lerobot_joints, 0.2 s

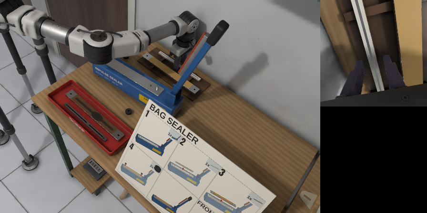R joints -4 89 -94 67 -89 86 -100, 742 396 836, 0 1 -100, -14 -99 -1, 34. Torso joints 611. Base. Camera 1092 -437 1725, -26 53 -81, 83 55 9
{"j1.pos": -4.5, "j2.pos": 89.0, "j3.pos": -93.6, "j4.pos": 67.4, "j5.pos": -89.3, "j6.pos": 85.8, "j7.pos": -100.0, "grip.pos": 31, "t1.pos": 610.8, "forward.pos": 0.0, "left.pos": 0.0, "turn_left.pos": 0.0}

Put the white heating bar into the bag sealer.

{"j1.pos": -4.4, "j2.pos": 88.8, "j3.pos": -93.8, "j4.pos": 67.6, "j5.pos": -89.6, "j6.pos": 85.5, "j7.pos": -99.9, "grip.pos": 31, "t1.pos": 610.8, "forward.pos": 0.1, "left.pos": -0.1, "turn_left.pos": 0.0}
